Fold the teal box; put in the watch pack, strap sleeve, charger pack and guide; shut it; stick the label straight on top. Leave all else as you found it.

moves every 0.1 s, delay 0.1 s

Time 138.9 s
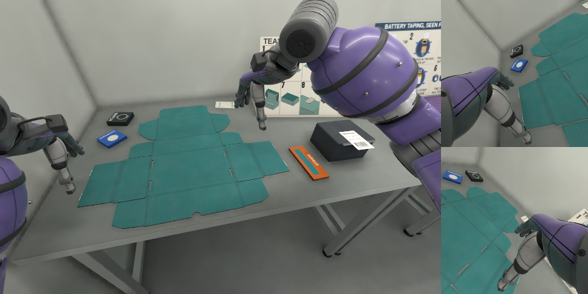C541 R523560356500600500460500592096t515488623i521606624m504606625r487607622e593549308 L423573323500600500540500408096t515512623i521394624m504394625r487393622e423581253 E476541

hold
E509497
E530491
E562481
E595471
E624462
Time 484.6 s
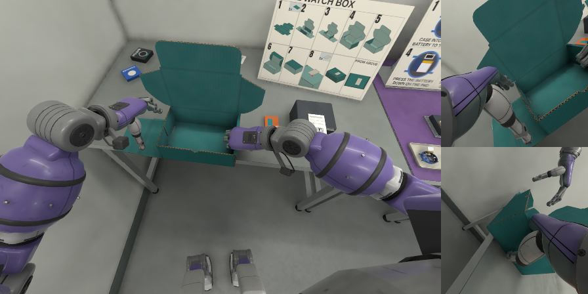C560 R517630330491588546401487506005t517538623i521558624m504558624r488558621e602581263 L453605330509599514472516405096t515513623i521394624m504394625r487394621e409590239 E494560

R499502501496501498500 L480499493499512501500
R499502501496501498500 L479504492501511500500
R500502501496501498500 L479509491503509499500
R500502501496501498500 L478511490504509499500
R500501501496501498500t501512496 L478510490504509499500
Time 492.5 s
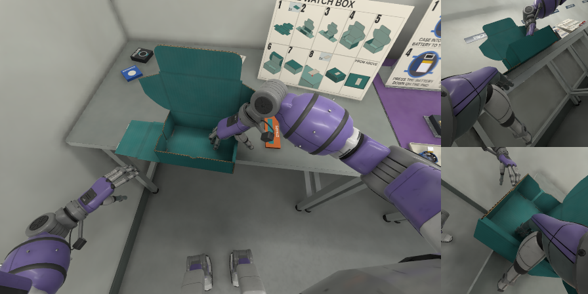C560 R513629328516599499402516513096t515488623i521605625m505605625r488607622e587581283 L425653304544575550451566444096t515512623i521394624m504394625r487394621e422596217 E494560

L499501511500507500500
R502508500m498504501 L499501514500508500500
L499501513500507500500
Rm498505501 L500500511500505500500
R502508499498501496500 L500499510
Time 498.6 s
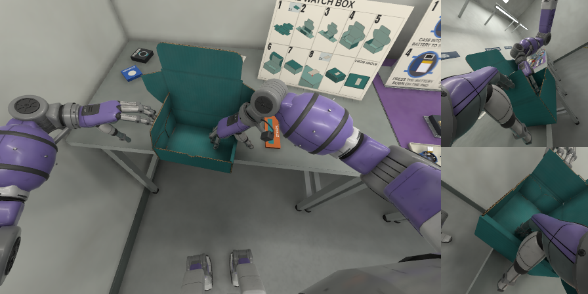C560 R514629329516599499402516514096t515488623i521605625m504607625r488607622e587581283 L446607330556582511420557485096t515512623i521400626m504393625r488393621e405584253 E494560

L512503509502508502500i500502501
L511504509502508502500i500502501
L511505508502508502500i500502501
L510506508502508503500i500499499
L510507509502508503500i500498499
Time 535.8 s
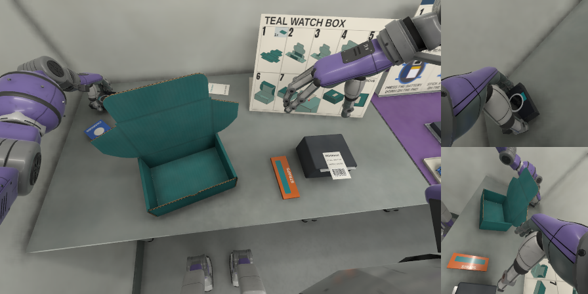C560 R555575319503600498402503521096t515488623i521605625m504607626r488607622e622548264 L396624379493600501488500401070t516496625i521411626m504411625r488411622e413567284 E494560

L500499500
hold
hold
L501489498
L502479495
L502474494
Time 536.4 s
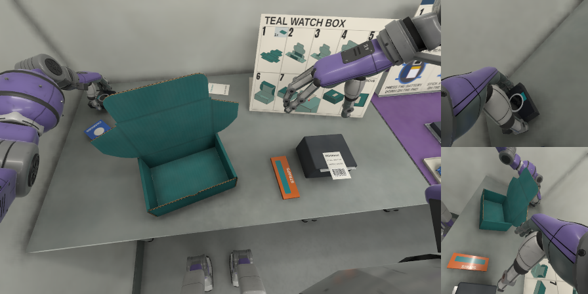C560 R555575319503600498402503521096t515488623i521605625m504607626r488607622e622548263 L396621378493600501488500401070t516496625i521411625m504411625r488411622e411568282 E494560

L503475493
L506474489
L507475482500499500500
L507475478
L506477479
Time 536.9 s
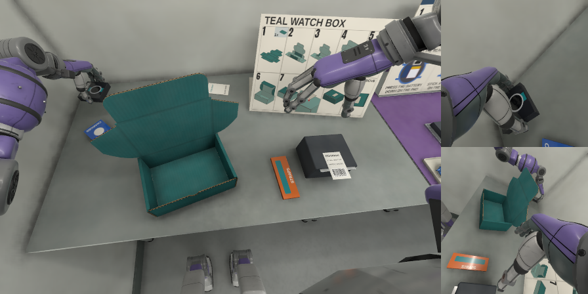C560 R555575319503600498402503521096t515488623i521605625m504607626r488607622e622548263 L398607371492600502488501401070t516496625i521411625m504411625r488411622e404569273 E494560

L504486487499500499500
hold
hold
hold
B499500501
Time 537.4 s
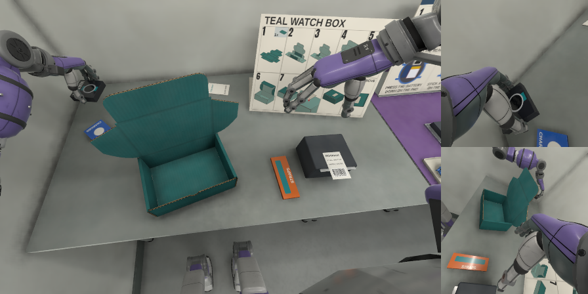C560 R555575319503600498402503521096t515488623i521605625m504607626r488607622e622548263 L400603367493600501489500401070t516496625i521411625m504411625r488411622e402569270 E494560

B492497504
B481493510
B467487518
B456483524
B448480528
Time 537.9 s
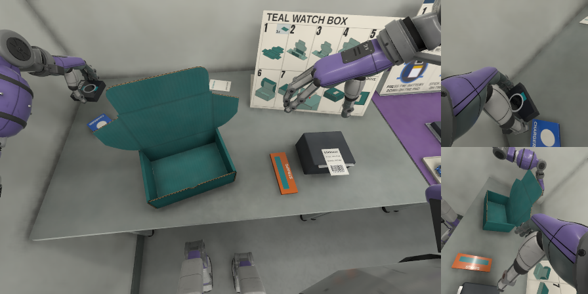C560 R555575319503600498402503521096t515488623i521605625m504607626r488607622e623548261 L400603367493600500488500401070t516496625i521411625m504411625r488411622e403569266 E494560

B444479530
B445479530
B450480528
L500500501 B458483523
B468488518
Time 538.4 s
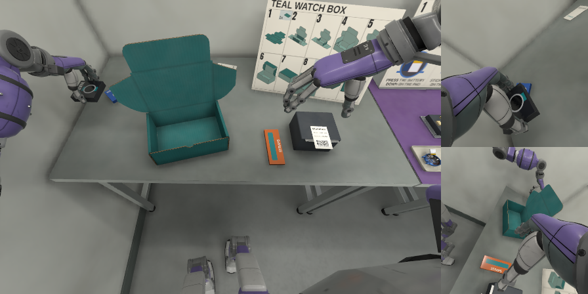C560 R555575319503600498402503521096t515488623i521605625m504607626r488607622e622548264 L400602367493600501489500401070t516496625i521411625m504411625r488411622e402569271 E494560

B480493511
hold
hold
hold
hold
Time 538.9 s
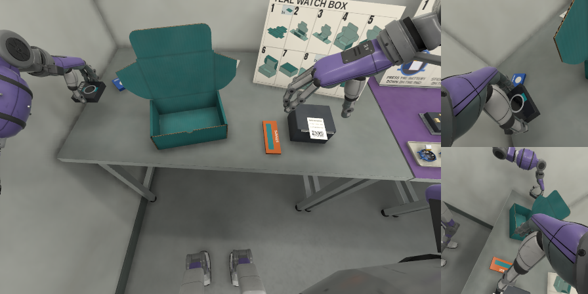C560 R555575319503600498402503521096t515488623i521605625m504607626r488607622e622548263 L400603367493600501489500401070t516496625i521411625m504411625r488411622e402569270 E494560

hold
hold
hold
hold
hold
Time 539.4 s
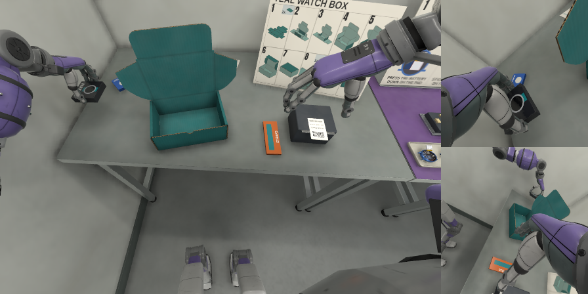C560 R555575319503600498402503521096t515488623i521605625m504607626r488607622e622548263 L400603367493600501489500401070t516496625i521411625m504411625r488411622e402569270 E494560

hold
R499507503500499500500t500504501i500496501m500496500r500496500 L508500489500499500500
R497514506500498501500t500509502i500490501m500490500r500491500 L515500478500498500500
R495517507500498501500t500514501i500489500m500488499r500488500 L519501472500498500500
R495516506501498501500t500512500i500492499m500489499r500488500 L519499474500498500500
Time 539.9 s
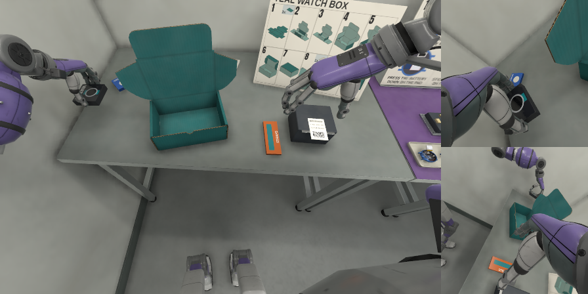C560 R554579320502600498402502519090t515493624i521597627m504600626r488601622e620551265 L404603361493600501490500400070t516496625i521411625m504411625r488411622e399572263 E494560

R495516507501497501500t500504500i500502499m499500500r500495500 L519500475500497500500
R495516507t500516500i500493500m500495500r500496500 L520500476
R495517508500498500500t500504500i500498500m500498500 L520501474499498499500
R495516508500497501500t500514500i500491501m500494500 L520500473499498499500
R495516507501497501500t500493500i500501500m500498501 L518500474499498500500
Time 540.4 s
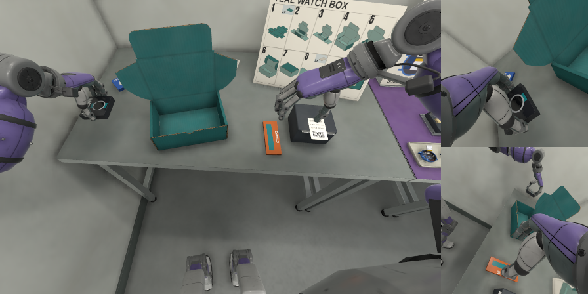C560 R551588325501600499401501514066t515510625i521589625m504592625r488591622e616558268 L414602347493600501495501400070t516496625i521411625m504411625r488411622e397576252 E494560

R495517506501498501500 L518500477500497500500
R496517507500498500500 L523500486500496500500
R497515507500497500500 L528500498499496500500
R497516507501497501500 L531501504499496500500
R496517507501498501500 L531501505500496500500
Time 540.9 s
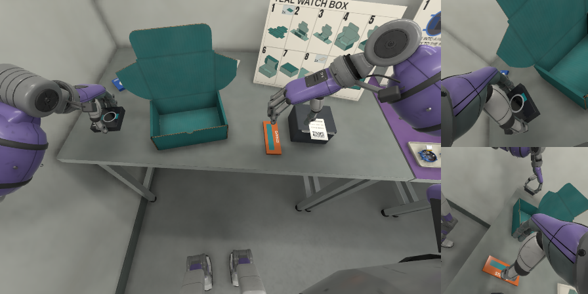C560 R549595328500600499400500510071t515504625i521590625m504590626r488591622e614562270 L425602339492600500500500400070t516496625i521411625m504411625r488411622e399579250 E494560

R496516506500498501500 L531499504500496499500
R495516507500498501500 L531499503500495499500
R496516507501498501500 L531499503500495500500
R497516507501498501500 L531500504500496500500
R499516504 L530502507500497500500
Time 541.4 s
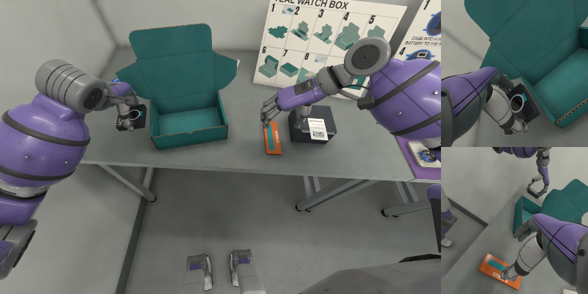C560 R547604332498600500400498506072t515503625i521590625m504590626r488591622e609567271 L441603341493600500509500400070t516496625i521411625m504411625r488411622e409585258 E494560

R500515502 L528504509500497500500
R501515501 L527504510500497500500
R501516501 L527504510500497500500
R501516502 L526504510500497500500
R500516502 L524505510500497500500
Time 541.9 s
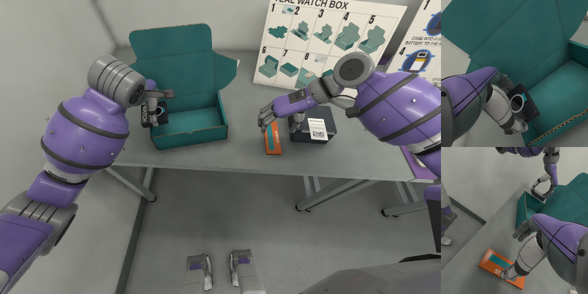C560 R547614333497600500400497505072t515503625i521590625m504590626r488591622e607571271 L458605346493600499516500401070t516496625i521411625m504411625r488411622e424588269 E494560

R500516501 L517514508
R500515501 L508523505
R500515501 L503528503
R500515502 L503528503
R500515501 L501526503
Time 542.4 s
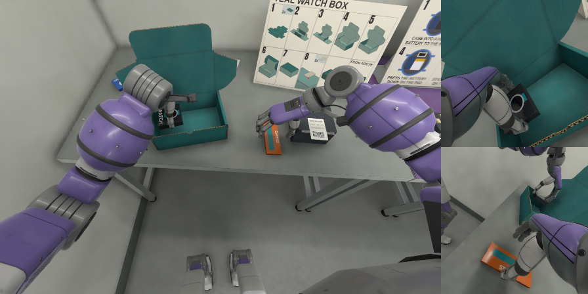C560 R547622334497600500400497505072t515503625i521590625m504590626r488591622e605573271 L465613349493600499518500402070t516496625i521411625m504411625r488411622e429590269 E494560

R500514500 L500524502
R500514499 L499525500
R500513500 L499522499e499502494
R500508500 L500514500
R500503500 L500505500
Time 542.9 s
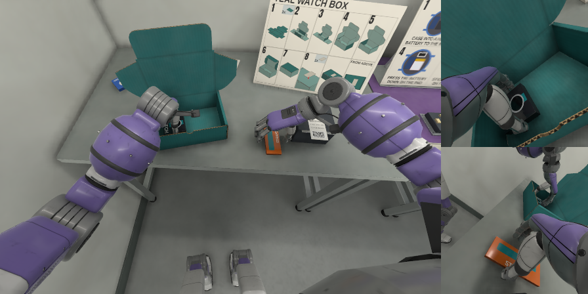C560 R547630334497600500400497505072t515503625i521590625m504590626r488591622e603576270 L465628350493600499518500402070t516496625i521411625m504411625r488411622e429593265 E494560

hold
hold
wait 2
R500499501
hold
hold
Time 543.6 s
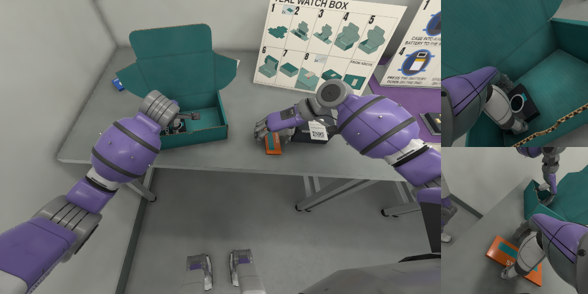C560 R547630335497600500400497505072t515503625i521590625m504590626r488591622e603576270 L465628350493600499518500402070t516496625i521411625m504411625r488411622e429593264 E494560

hold
L500500500
R500501500 L500501500
L500502500
L500502501
hold
R500501500 L500501501
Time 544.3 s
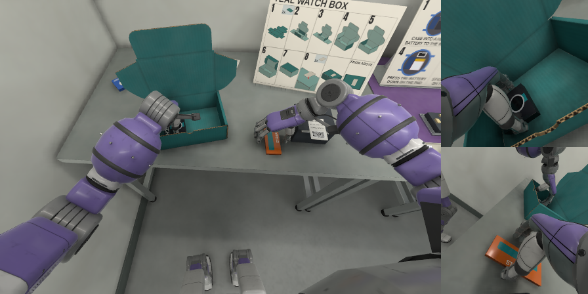C560 R547630335497600500400497505072t515503625i521590625m504590626r488591622e603576270 L465629350493600499518500402070t516496625i521411626m504411625r488411622e429593264 E494560

L500502500
R500500500 L500500500
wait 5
Lt500484499i499509500m501505500
Lt500493500i500504500m500502500r500501500
R500501500 Lt500501500i500499500m500499500r500499500
R500502500
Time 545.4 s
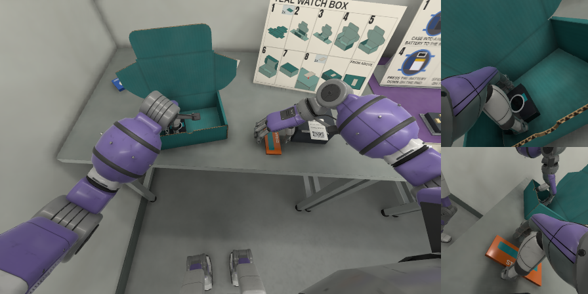C560 R547630335497600500400497505072t515503625i521590625m504590626r488591622e603576270 L465629350493600499518500402071t515497624i521411625m504411625r488411622e430593264 E494560

R500502500 Lt500501500i500498500m500498500r500498500
R500502500 Lt500501500i500498500m500497500r500497500
R499502500 Lt500503500i500496500m500496500r500495500
R499502500 Lt500507500i500493500m500493500r500492500
R500502500 Lt500505500m500494500
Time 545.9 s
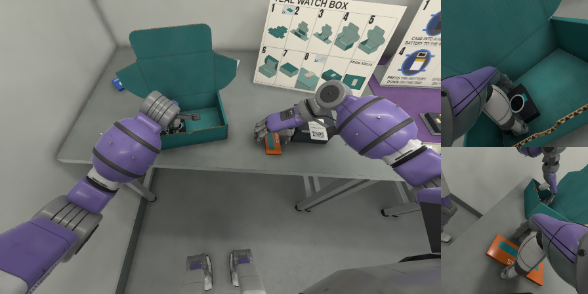C560 R547631335497600500400497505072t515503625i521590625m504590626r488591622e602577270 L465629350493600499518500402078t515500624i521407626m504407625r488407622e430593264 E494560

R501502500
R500500500t500500499m500500499
hold
hold
hold
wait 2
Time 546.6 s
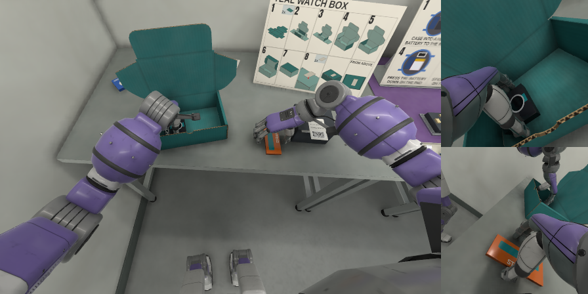C560 R547631335497600500400497505072t515503624i521590625m504590625r488591622e602577270 L465629350493600499518500402087t515504624i521402625m504402625r488402622e430593264 E494560

Rt500507501i500496500m500495501r500496500 L500490500
Rr500495500 L500480500
Ri500495500m500495500r500495500 L500477500
Rt500504500i500495500m500495500r500495500 L501477500
Ri500495500m500495500r500495500 L500474499
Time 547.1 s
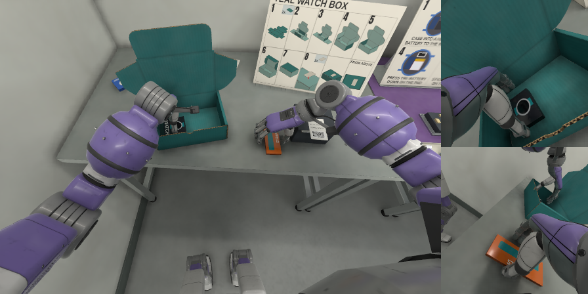C560 R547631335497600500400497505061t515509625i521585625m504584625r488585622e602577270 L465620350493600499518500402087t515504624i521402625m504402625r488402622e429592267 E494560

Ri500495500m500495500r500495500 L499469497
Rt500504500i500495500m500495500r500495500 L498467496
Ri500495500m500495500r500495500 L495469495
Rt500504500i500495500m500495500r500495500 L485479491
Rt500504500i500495500m500495500r500495500 L474490489500500499500
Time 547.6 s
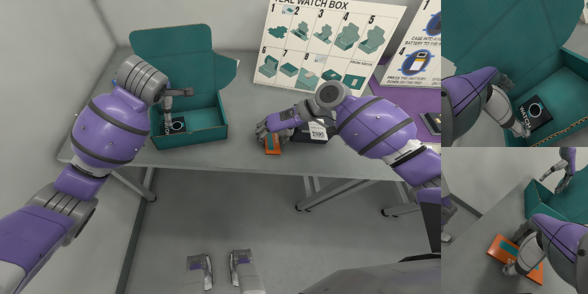C560 R547631335497600500400497505051t515511625i521578625m504577626r488578622e602577270 L463605348493600499518501402087t515504624i521402625m504402625r488402622e428589270 E494560

R500500500t500504500i500495500m500495500r500495500 L469496488e474496483
Rt500500499i500495500m500499500r500495500 L468496488500500498500
Rt500504499i500498499m500499499r500495500 L469496488
Rt500510499i500496499m500498499 L470498488500500499500
Rt501517499i500494499m500496499 L470498491500500499500
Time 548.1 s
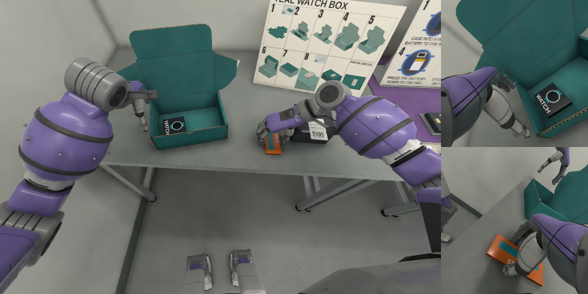C560 R547632335497600500400497505047t515512624i521573625m504574625r488571622e602577270 L445603341496600500518501402087t515504624i521402625m504402625r488402622e413587260 E494560

L472498495
Rt501516498i500491499m500494499r500497499 L471498497500500499500
L471499498
Rt500515498 L471499498500500499500
Ri499491498 L471498498500500498500
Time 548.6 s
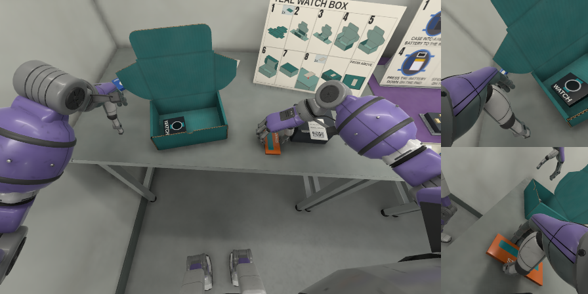C560 R547631335497600500400497505045t516514624i521573626m504574626r488571621e602577270 L431602339498600500518500402087t515504624i521402625m504402625r488402622e406584254 E494560

Rt500516498r500499500 L471499498
R500501500 L471500499500499499500
L473499505
L475498512500498500500
L476498515
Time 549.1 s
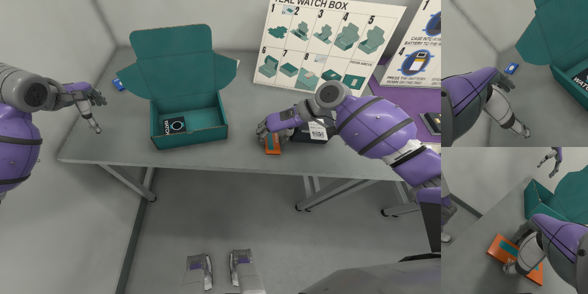C560 R547631335497600500400497505045t515514624i521573625m504574626r488571621e602577270 L416601340500600500519500402087t515504624i521402625m504402625r488402622e400580249 E494560

L476499515500498500500
L475499514500497500500
L475498515
L475498516501498501500
L477498515501498501500
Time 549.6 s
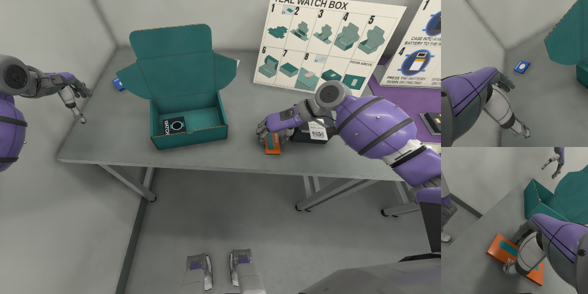C560 R547631335497600500400497505045t515514624i521573625m504574626r488571621e602577270 L401600350500600500523500403087t515504624i521402625m504402625r488402622e398576255 E494560

L486499508
L495500503500499500500
hold
L501500500
hold
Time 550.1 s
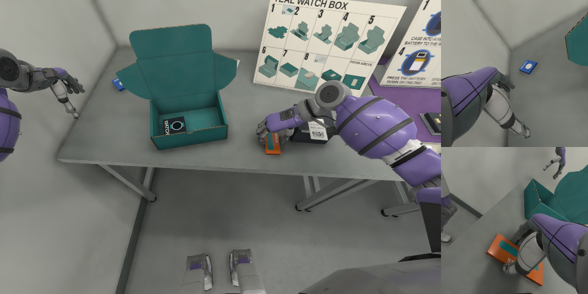C560 R547631335497600500400497505045t515514624i521573625m504574626r488571621e602577270 L398600352500600500524500403087t515504624i521402625m504402625r488402622e398575257 E494560

hold
R500498500
R500494500
R500491500
R500490500
R499487500
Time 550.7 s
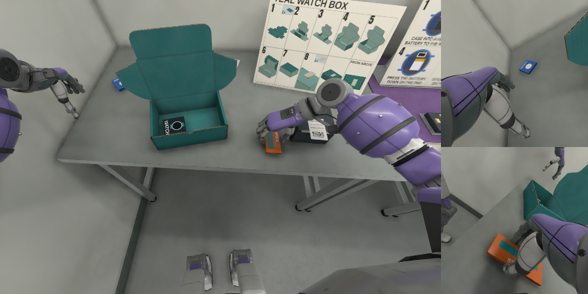C560 R547629335497600500400497505045t515514624i521573625m504574626r488570621e603576270 L398600352500600500525500403087t515504624i521402625m504402625r488402622e398575257 E494560

R498484500
R498490500
R499497500
hold
hold
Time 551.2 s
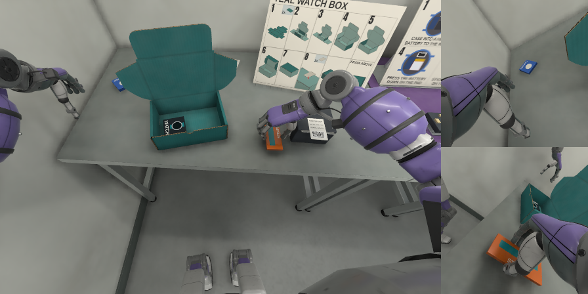C560 R546624335497600500400497505045t515514624i521573625m504574626r488570621e604574271 L398600352500600500525500403087t515504624i521402625m504402625r488402622e398575257 E494560

R498490500500498500500
R496481499
R494477499500498500500
R493478499499498500500
R493477500499497500500
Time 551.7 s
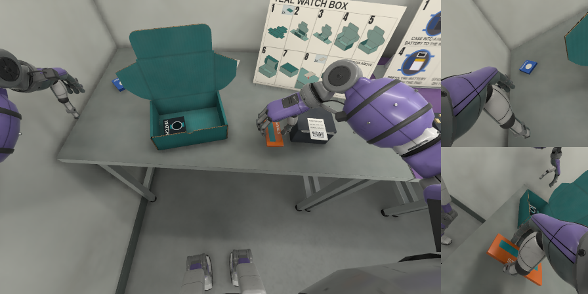C560 R544615334497600500400497502045t515514624i521573625m504574626r488570621e604572273 L398600352500600500525500403087t515504624i521402625m504402625r488402622e398575257 E494560

R492478501500497500500
R488484508501496500500
R483489514502495501500
R481493518502495501500
R480493518502495501500
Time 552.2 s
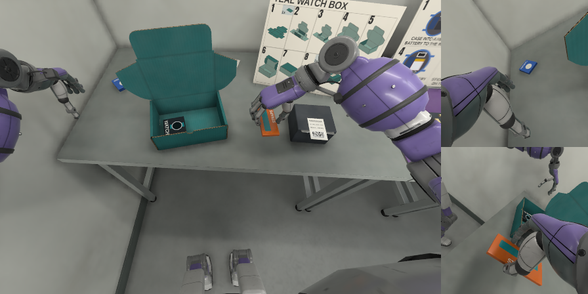C560 R538608339497600501400497494045t515514624i521573625m504574626r488570621e601571279 L398600352500600500525500403087t515504624i521402625m504402625r488402622e398575257 E494560

R481493518502494501500
R481493519503494501500
R480493519503495500500
R479493517502495500500
R476496510
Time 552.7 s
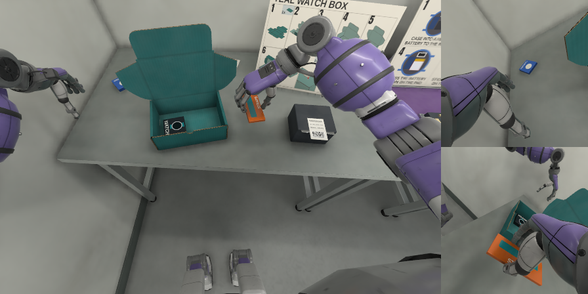C560 R526603350495600505402496483045t515514624i521573625m504574626r488570621e587570293 L398600352500600500525500403087t515504624i521402625m504402625r488402622e398575257 E494560

R473500502501499501500
R472501497
R473500496
R472500497
R471501497
